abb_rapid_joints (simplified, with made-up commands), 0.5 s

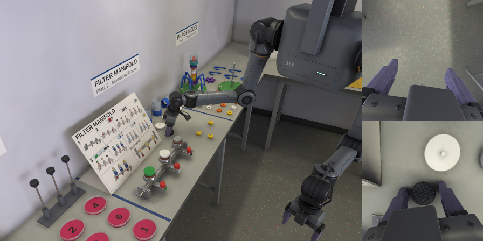R joints -1 4 37 91 -6 -82 20, 379 -535 15, 13 -16 -98, -77 -63 0, 63. L joints 1 1 2 100 6 -101 -8, 438 275 61, 0 0 -100, 0 -100 0, 94. Torso joints 525. Base. Camera 1116 437 904, -54 -63 -56, -76 65 0
T_ROB_R: MoveAbsJ [-0.8,4.0,37.3,91.5,-6.0,-82.0,19.6], v10, fine, tool0;
T_ROB_R: g_MoveTo 62.5;
T_ROB_L: MoveAbsJ [1.2,1.2,2.1,100.1,5.6,-101.4,-7.7], v10, fine, tool0;
T_ROB_L: g_MoveTo 94.0;
Set_torso [524.7];
Set_base [0.0,0.0,0.0];

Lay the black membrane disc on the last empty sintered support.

T_ROB_R: g_MoveTo 38.5;
Set_base [0.1,0.0,0.0];
